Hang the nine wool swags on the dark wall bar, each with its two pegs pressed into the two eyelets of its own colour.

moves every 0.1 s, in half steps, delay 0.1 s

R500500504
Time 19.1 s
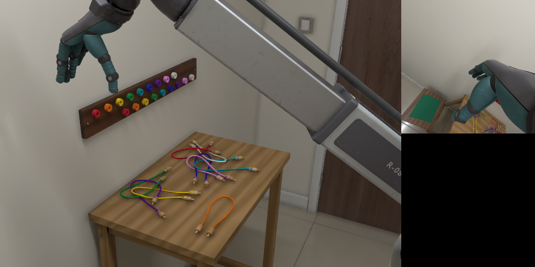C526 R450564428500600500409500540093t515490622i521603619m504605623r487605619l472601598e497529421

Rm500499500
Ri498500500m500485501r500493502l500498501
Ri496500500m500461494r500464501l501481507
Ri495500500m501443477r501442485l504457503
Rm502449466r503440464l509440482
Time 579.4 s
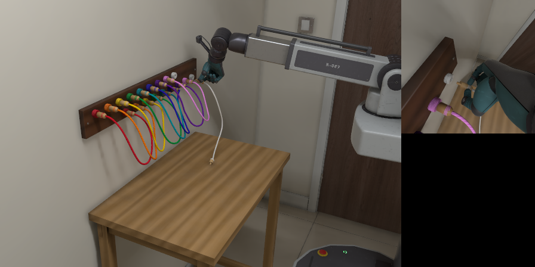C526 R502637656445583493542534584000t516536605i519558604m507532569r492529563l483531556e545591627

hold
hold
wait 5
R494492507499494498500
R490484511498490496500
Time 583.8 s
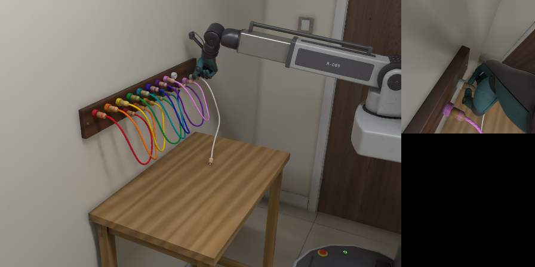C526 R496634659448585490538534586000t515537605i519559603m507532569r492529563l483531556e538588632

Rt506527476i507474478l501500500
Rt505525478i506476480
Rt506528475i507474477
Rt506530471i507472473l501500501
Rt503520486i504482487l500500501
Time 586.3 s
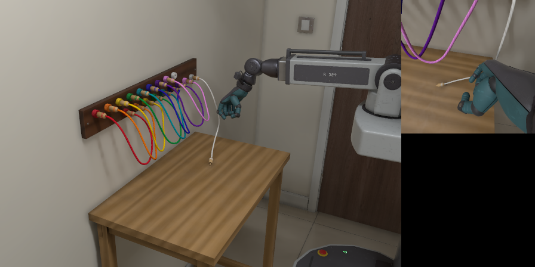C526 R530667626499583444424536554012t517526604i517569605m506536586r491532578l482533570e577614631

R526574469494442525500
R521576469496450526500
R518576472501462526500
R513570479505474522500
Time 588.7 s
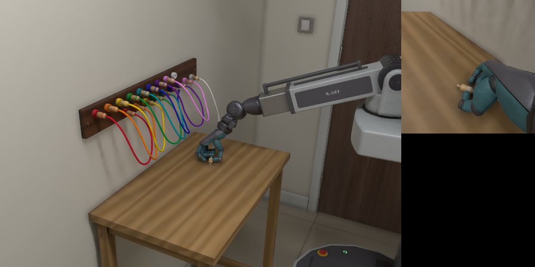C526 R511703605504593465401509511008t518528604i518567605m506537587r491531578l481532571e560647618

R501510502
R501510502i500497501
Rt500502500i500497501
Rt500499500i500497501
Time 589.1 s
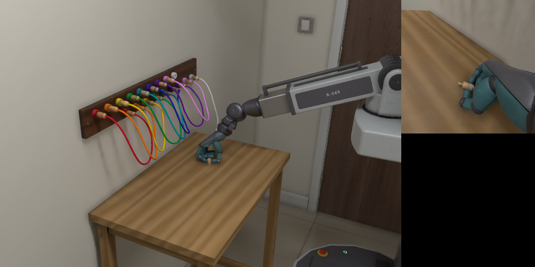C526 R511703605504594465401508511001t518533604i519562603m506536587r491531578l481532571e560647618

R503508501t500501499i500499501r500500499l501500500
Rt500508497i501493498m500499496r500499496l501499497
Rt501514494i502489495m500498496l502499496
Rt501514493i502488494m500498496r500499496
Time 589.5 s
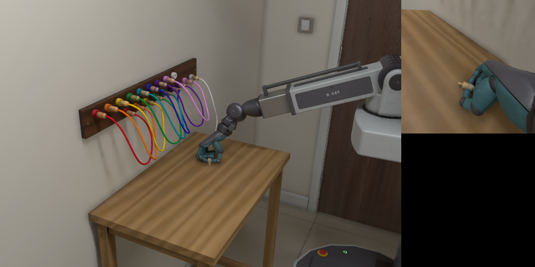C526 R511703605504594465401508511000t518534603i519559602m506536585r492531577l482532569e560648618

Rt501514493i502488494m500498496r500499496l502500496
R501506502500500500500t501514493m500498496r500499496l501499496
R498506501t501514493m501499496r500499496l501499496
Ri497487493m501499496r500499496l501499496
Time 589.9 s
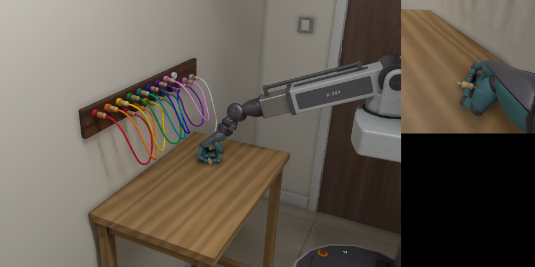C526 R511703605504594465401508511000t518535603i525559603m506533579r492529572l483530563e560648618

R500506500t502516491i497485491m500499496r500499496l501500497
R518498492t503524483i500478482m500499496r500499496
R544490480498500496500t505528478i505474477m500499496r500499496l500501498
R569476467495494489500m500500496r500500496
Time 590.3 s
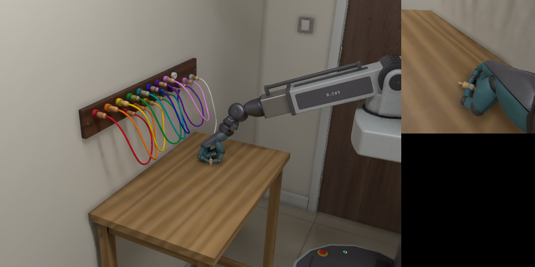C526 R514703604504594465401508511000t517536604i520559603m507532575r492528568l484530560e562647617

R581460461492490482500t505526481i505477481m500500496r500500496l500500498
R573436467493498475500t504524483i505478483l500500498
R556412477495510469500t505526479i506476480m500500498r500500497
R533400492499528463500t506529476i507474477
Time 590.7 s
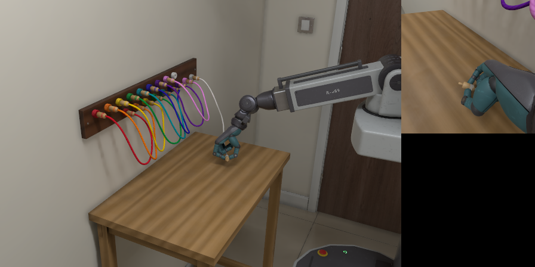C526 R531690596519590461404525510000t516536605i519559603m507532570r492528564l483531556e572633611

R517396503504544461500r500501498
R502400510512556464500l501500501
R496404515518564472500
R488410518519568483500
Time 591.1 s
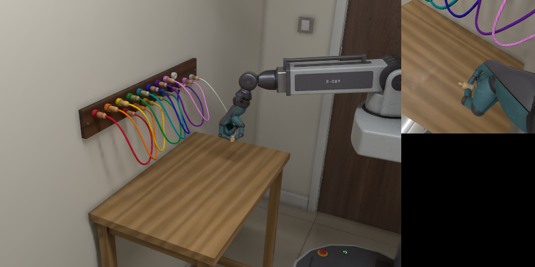C526 R533669597525587458423544546000t516536605i519559603m507532570r492529564l483531556e569613605

R485412520519570494500
R479418521517568503500
R473422523515566513500
R468426525511562519500
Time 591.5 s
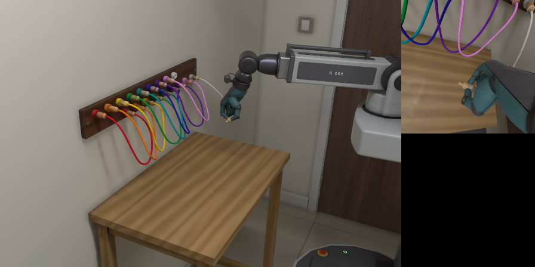C526 R529654600508592461450538578000t516536605i519559603m507532570r492529564l483531556e568602599

R464430527507558525500
R457434530503556527500
R451438533501554528500
R444444536499554522500
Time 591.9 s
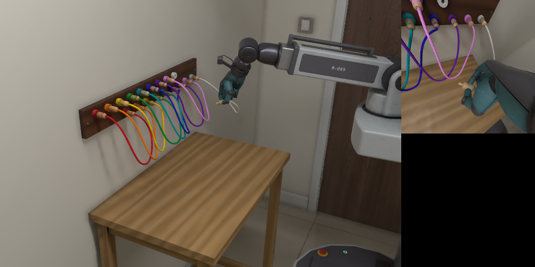C526 R519638607472591469485528595000t516536605i519559603m507532570r492529564l483531556e565591596

R440450538497554517500
R432456539495554513500
R427464542494552507500
R425472542495548504500
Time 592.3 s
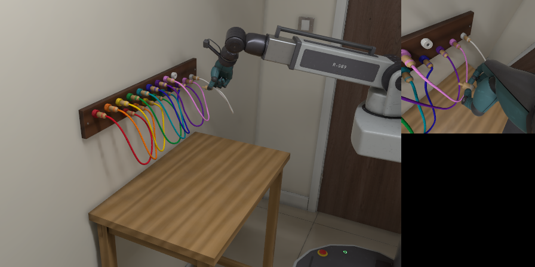C526 R507629614455587479515530594000t516536605i519559603m507532570r492529564l483531556e555585596

R428480541495542504500
R439486534497530503500
R448492530499520503500
R460496522498512501500
